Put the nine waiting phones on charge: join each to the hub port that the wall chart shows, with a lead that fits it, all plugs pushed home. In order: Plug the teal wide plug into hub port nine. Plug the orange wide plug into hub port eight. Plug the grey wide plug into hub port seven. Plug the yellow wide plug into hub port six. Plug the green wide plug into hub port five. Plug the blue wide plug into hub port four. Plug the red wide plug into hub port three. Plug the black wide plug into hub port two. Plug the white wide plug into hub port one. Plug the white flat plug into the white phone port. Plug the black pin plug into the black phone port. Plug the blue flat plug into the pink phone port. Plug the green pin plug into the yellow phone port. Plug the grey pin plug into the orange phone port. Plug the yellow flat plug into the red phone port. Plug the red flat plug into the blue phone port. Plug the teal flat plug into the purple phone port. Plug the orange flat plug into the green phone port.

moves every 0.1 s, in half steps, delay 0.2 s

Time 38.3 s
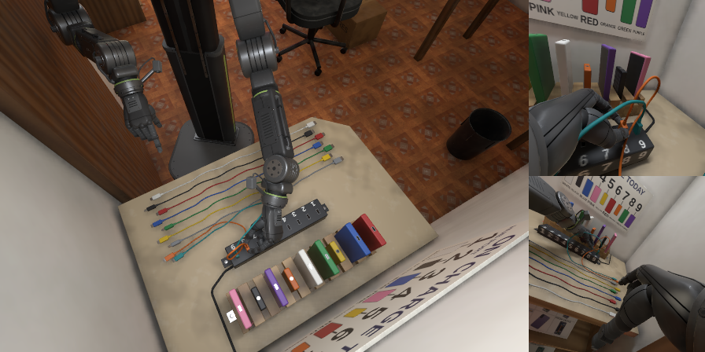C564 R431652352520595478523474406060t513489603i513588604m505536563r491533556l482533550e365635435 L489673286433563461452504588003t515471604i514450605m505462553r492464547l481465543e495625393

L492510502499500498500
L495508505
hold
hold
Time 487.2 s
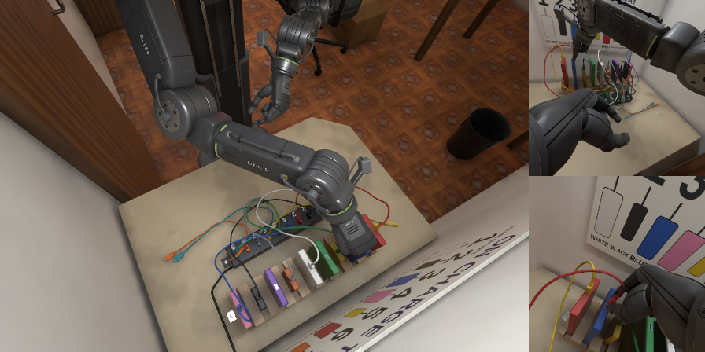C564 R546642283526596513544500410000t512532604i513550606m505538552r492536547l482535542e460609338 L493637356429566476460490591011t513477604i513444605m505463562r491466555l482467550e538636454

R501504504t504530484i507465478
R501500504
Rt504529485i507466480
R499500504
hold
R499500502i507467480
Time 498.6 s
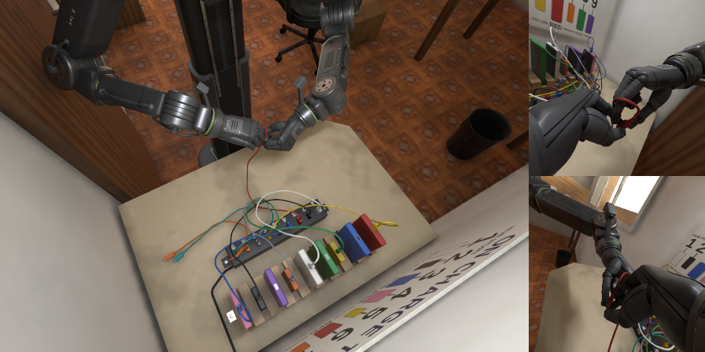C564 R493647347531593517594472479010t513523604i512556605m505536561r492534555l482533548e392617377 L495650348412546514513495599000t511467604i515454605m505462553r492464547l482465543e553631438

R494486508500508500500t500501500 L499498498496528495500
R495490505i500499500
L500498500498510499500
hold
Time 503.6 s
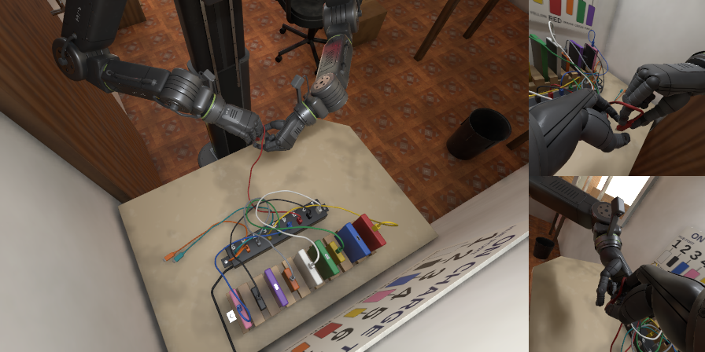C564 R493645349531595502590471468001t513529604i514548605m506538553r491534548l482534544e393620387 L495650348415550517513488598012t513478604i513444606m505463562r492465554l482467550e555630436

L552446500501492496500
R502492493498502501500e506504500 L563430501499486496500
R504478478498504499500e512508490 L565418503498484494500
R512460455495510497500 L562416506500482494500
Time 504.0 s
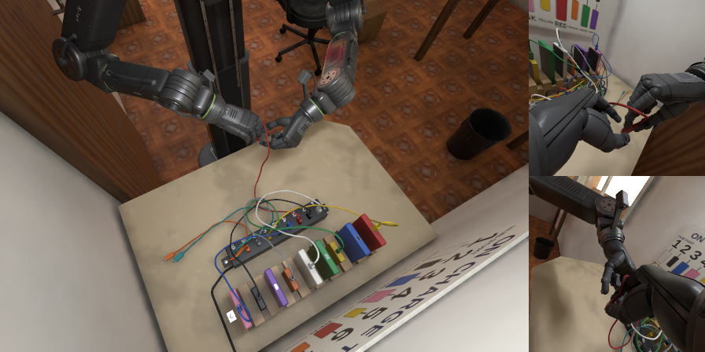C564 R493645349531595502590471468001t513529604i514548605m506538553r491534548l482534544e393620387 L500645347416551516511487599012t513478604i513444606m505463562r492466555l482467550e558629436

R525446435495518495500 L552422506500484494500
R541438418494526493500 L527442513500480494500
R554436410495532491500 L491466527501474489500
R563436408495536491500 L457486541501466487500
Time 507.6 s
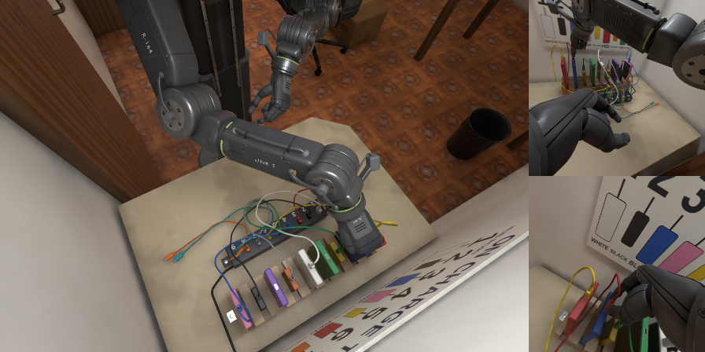C564 R547640283521597511545500410001t512529604i515548606m506538553r492536547l481535543e462607338 L493637356429566477460490591012t513477604i513444606m505463562r492466555l482467550e544635452

hold
hold
Rt500519493i503483492
R499502502500498500500t500524490i505478489
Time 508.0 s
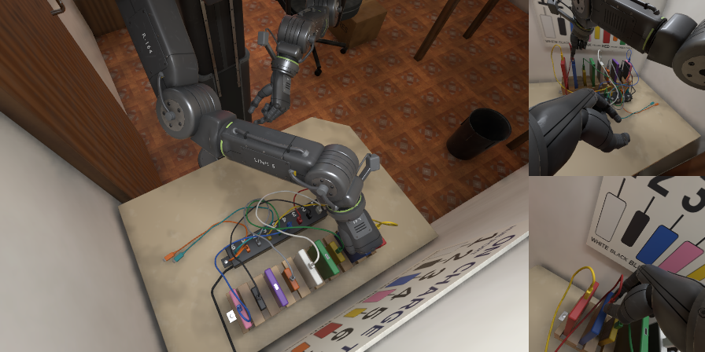C564 R547640283521597511545500410001t517529604i513548605m506538553r492536547l481535543e462607338 L493637356429566477460490591012t513477604i513444606m505463562r492466555l482467550e544635452

R499504502500490500500t500525489i504476488
R501504502500484500500i501475486
R501506502500480500500i504476487
R498506501500482500500
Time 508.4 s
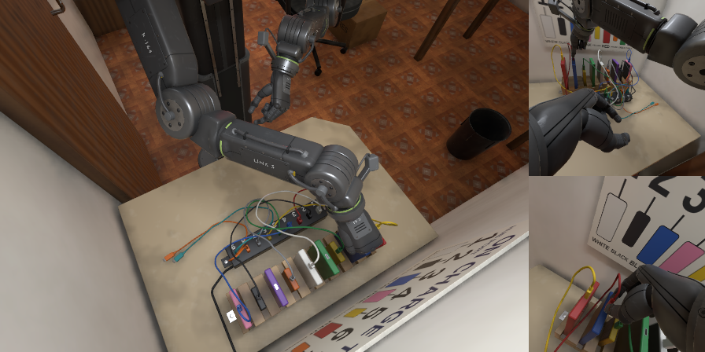C564 R547640283521597511547500412001t514530604i514548605m506538553r492536547l481535543e462607337 L493637356429566477460490591012t513477604i513444606m505463562r492466555l482467550e544635452

R498508501500488500500
hold
hold
hold
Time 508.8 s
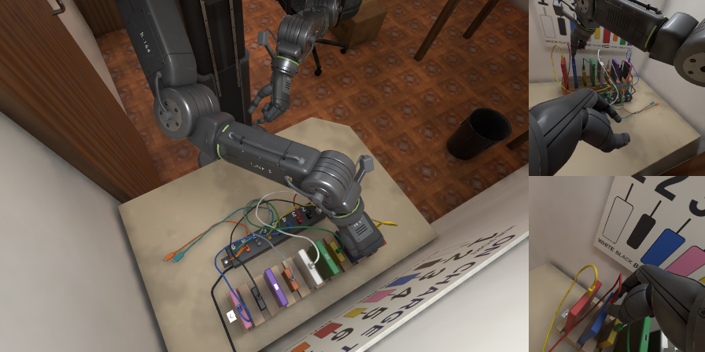C564 R547640283520597513555500416001t514529604i513547605m506538553r492536547l481535543e462606337 L493637356429566477460490591012t513477604i513444606m505463562r492466555l482467550e544635452

R499508502t503529486i506473485
R497510503t503531483i506471482
Rt503532482i507470481
R497512503t503532483
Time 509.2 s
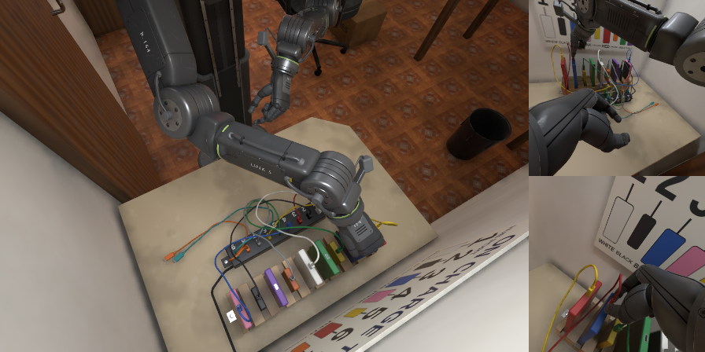C564 R547640283520597513555500417001t515529604i513547605m506538553r492536547l481535543e462606336 L493637356429566477460490591012t513477604i513444606m505463562r492466555l482467550e544635452

R497512503501502502500i507469481
R497514503
hold
hold
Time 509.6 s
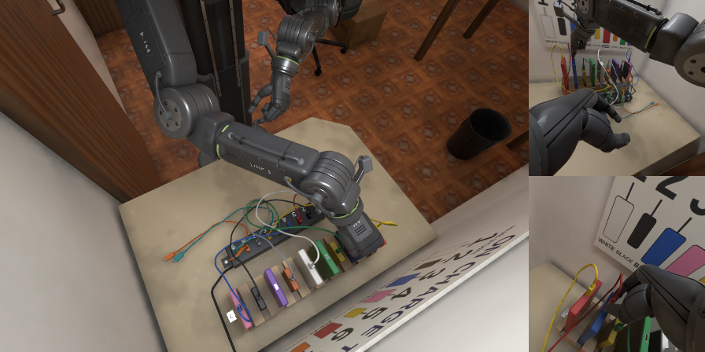C564 R547641283520597513555500416000t515530604i513548605m506538553r492536547l481535543e461607337 L493637356429566477460490591012t513477604i513444606m505463562r492466555l482467550e544635452

hold
R499512504501502502500t503532482i508467479
R499514504499504504500i508467478
R497516505
R497516505499502504500t502532481
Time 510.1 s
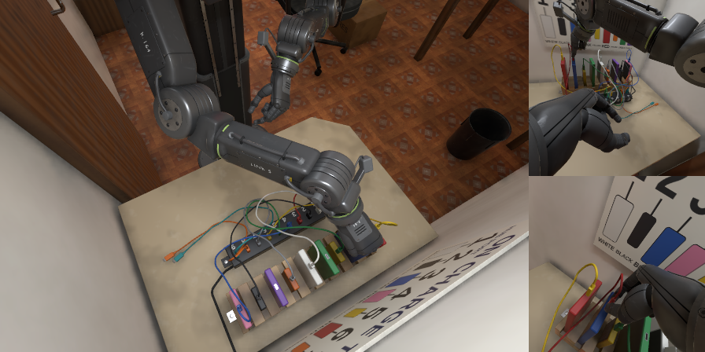C564 R547641283520597512554500416000t515530604i513548605m506538553r492536547l481535543e462607337 L493637356429566477460490591012t513477604i513444606m505463562r492466555l482467550e544635452

hold
hold
hold
R497516503498502501500t502531483
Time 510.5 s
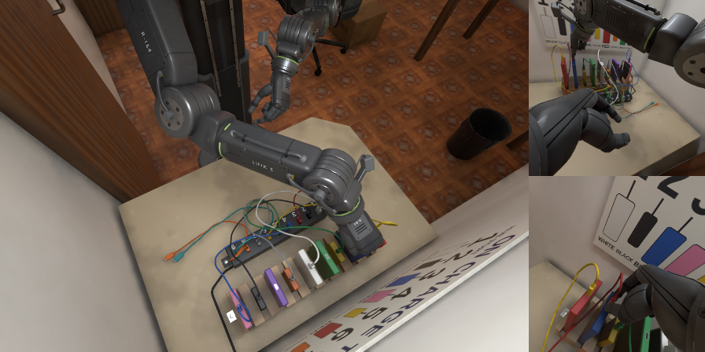C564 R547641283519598511553500415000t515531603i513549605m506538553r492536547l481535543e462607337 L493637356429566477460490591012t513477604i513444606m505463562r492466555l482467550e544635452

R495516505496504499500
hold
R495518505496502501500
hold
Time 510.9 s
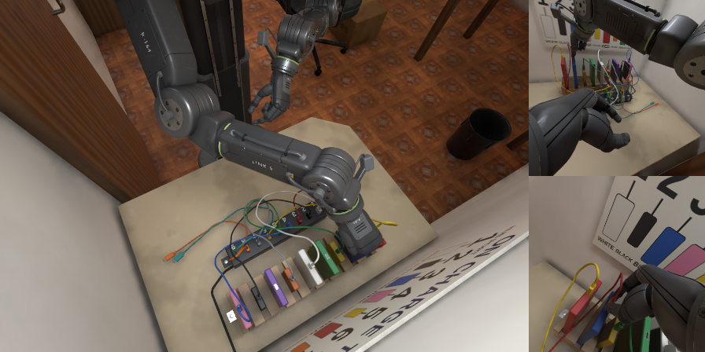C564 R547641283520598509552498415000t515531603i513549605m506538553r492536547l481535543e462607337 L493637356429566477460490591012t513477604i513444606m505463562r492466555l482467550e544635452

hold
hold
hold
R499506502t501529485i507468480
R499500502t500520492i505477489
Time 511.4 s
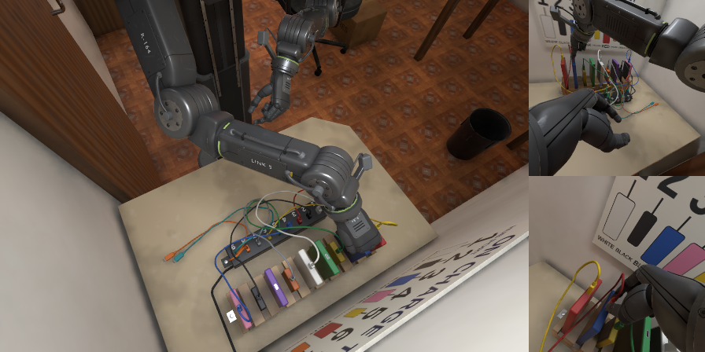C564 R547642283520598507552496414000t514531603i513548605m506538553r492536547l481535543e461608338 L493637356429566477460490591012t513477604i513444606m505463562r492466555l482467550e544635452

R499498502t500507498i501492497
Rt501500500i500501500
Rt501500499i500501500
Rt501499500i500501500
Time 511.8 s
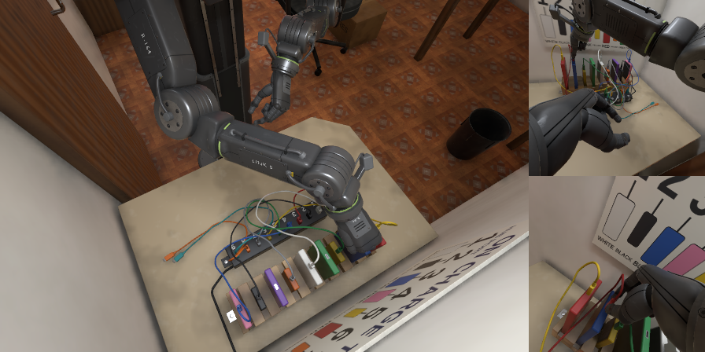C564 R547641283519598508551497414002t513529604i513549605m506538553r492536547l481535543e461608338 L493637356429566477460490591012t513477604i513444606m505463562r492466555l482467550e544635452

Rt500498500i500501500
Rt500495500i500504500m500500501r500500501l500499501
Rt499495500i499505499m500500503r500498503l500500502
Rm500498506r500499505l500499503
Ri500501500r500499503l501498505 L499500502
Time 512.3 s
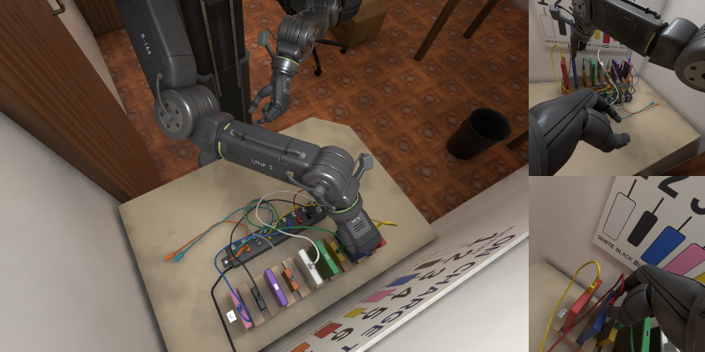C564 R547642283519598508552497414006t514527604i513552606m506538553r492536547l481535543e461608338 L493637356429566477460490591012t513477604i513444606m505463562r492466555l482467550e544635452

Rt499499501m500500505r500500502
R496492501m499501504r500500502l500500502
R491484498l500500501
R484472494r500500502l500500501
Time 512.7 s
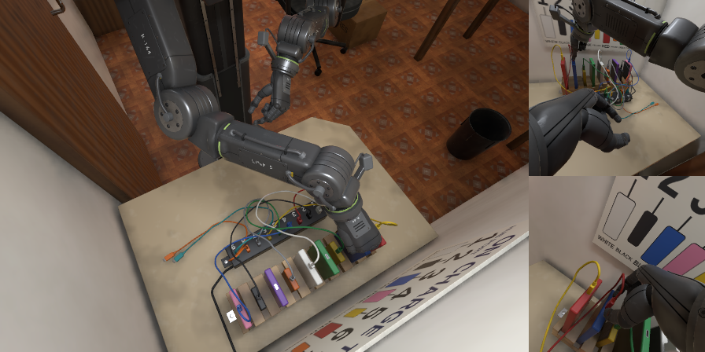C564 R546642283519598508552497414010t513523604i513556605m506536559r492534552l482533548e461608338 L493637356429566477460490591012t513477604i513444606m505463562r492466555l482467550e544635452

R478462489499500496500t500501500m500500501r500500503l501499502
R482456488489498489500t500506499i500495499r500500501l501500501
R490456486479496477500t500502500i500499500r500500501
R492456486469496471500
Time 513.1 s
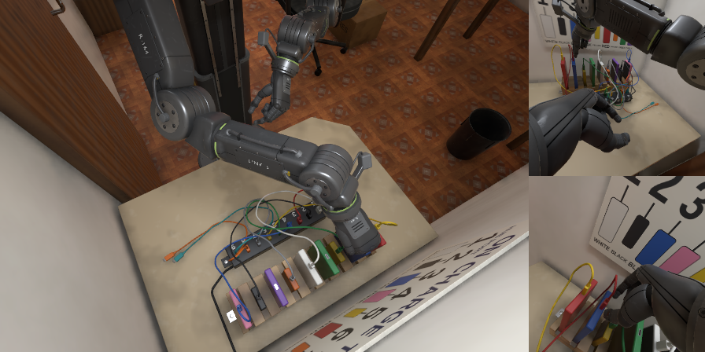C564 R544638282519598508551497414011t513523605i513556605m505537562r492534554l482533549e459608337 L493637356429566477460490591012t513477604i513444606m505463562r492466555l482467550e544635452

R489456484466496468500t500498500
R483456484464496468500
R475456484462498469500
R467454484459500472500
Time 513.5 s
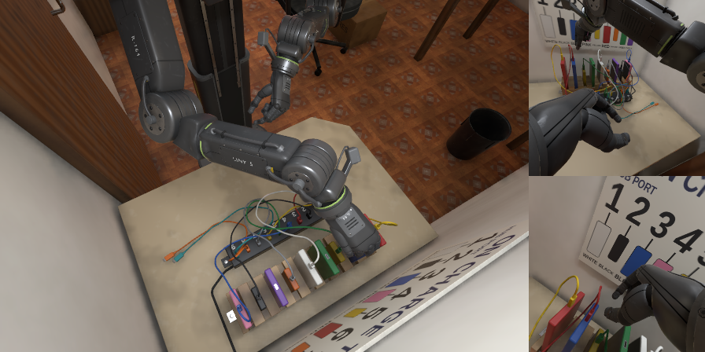C564 R543631279533594494551477417008t513525605i513554605m505537562r492534555l483533550e452611337 L493637356429566477461490591012t513477604i513444606m505463562r492466555l482467550e544635452

R456454483458502474500
R443452483456502477500
R429452483455504479500
R414454482454508484500
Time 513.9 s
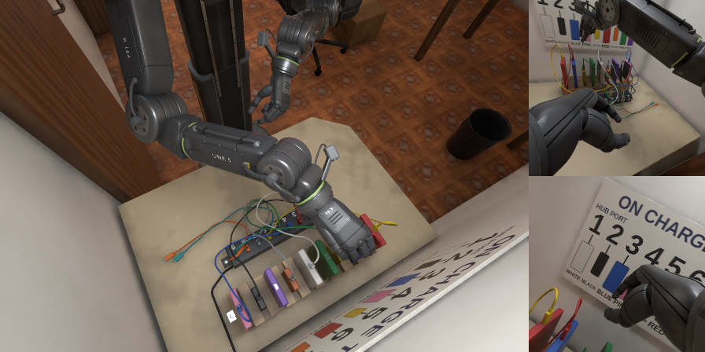C564 R539623275547584474546451426009t513524604i513554605m505537562r492534555l483533550e443615341 L493637356429566477461490591012t513477604i513444606m505463562r492466555l482467550e544635452

R401454482454512490500e432524538
R387458482455516496500e429522543
R377460484456518500500e430522547
R372464486457520504500e433522552
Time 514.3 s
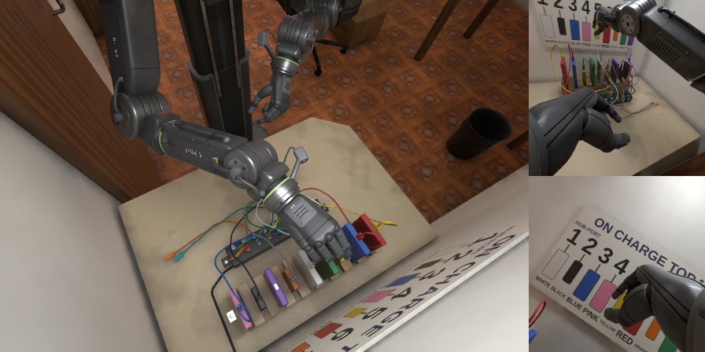C564 R525614271553570452538429440009t513524604i513554605m505537562r492534555l483533550e432619346 L493637356429566477461490591012t513477604i513444606m505463562r492466555l482467550e544635452

R370468487460522507500e438520555
R368474487463524510500e443516557
R366480490466524512500
R365492492469524515500
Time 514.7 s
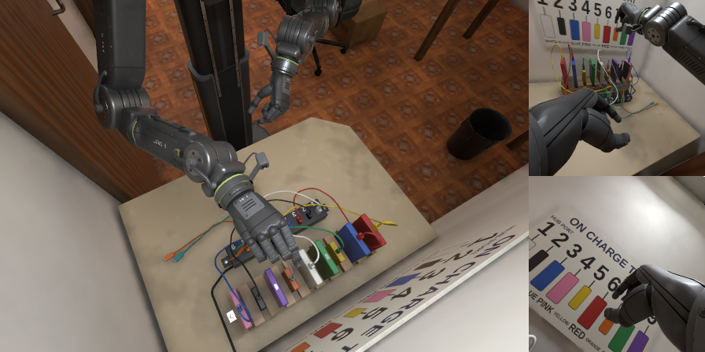C564 R504607268546556431534417455009t513524604i513554605m505537562r492534555l483533550e420623354 L493637356429566477461490591012t513477604i513444606m505463562r492466555l482467550e544635452

R363504495474524518500 L502498501501502502500i500499500
R366522496480526524500 L514496490504510507500
R371538499485526529500 L527490478510520514500
R383560504493524533500 L541484474512530521500
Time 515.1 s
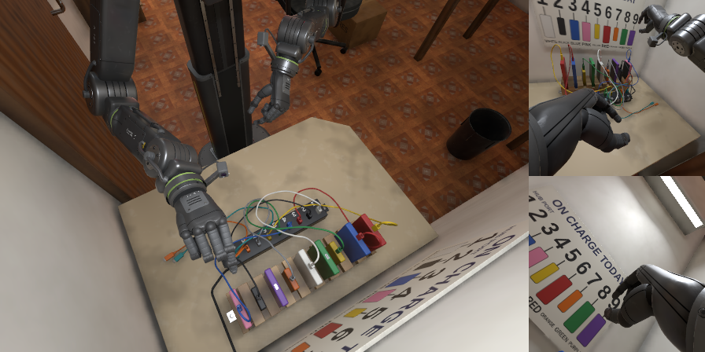C564 R481605266532545417535413466009t513524604i513554605m505537562r492534555l483533550e411624364 L493637356429566477461489591012t513477604i513444606m505463562r492466555l482467550e544635452

R394580509500524535500 L545478477513536525500
R413598514508522537500 L547484481506540523500
R428610518517520539500 L543494484498542521500
R444616522523518539500 L537512483486540516500
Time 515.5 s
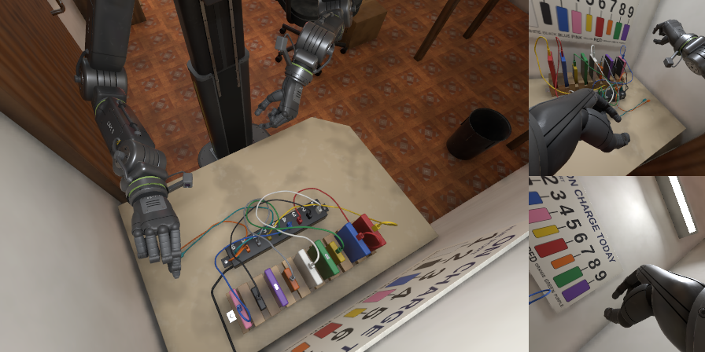C564 R460613266513544411546418466009t513524604i513554605m505537562r492534555l483533550e404625375 L498635352420559492476480595012t513477604i513444606m505463562r492466555l482467550e554632444

R456618523525516539500 L533528485477536513500
R467620522527516538500e480488503 L529542486469532509500
R473618522529516538500 L525550487464530504500
R477616521529514538500 L521552488463528500500
